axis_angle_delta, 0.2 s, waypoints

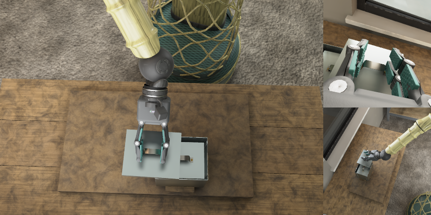R 855 110 233, 80 21 -56, 26 -97 1, 47. Camera 1066 220 1162, -34 -13 -93, -33 94 -1

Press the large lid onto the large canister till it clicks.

position: -1.5 4.4 -1.0; rotation: 0.08 -0.43 0.90 1.1; gripper: 3.4
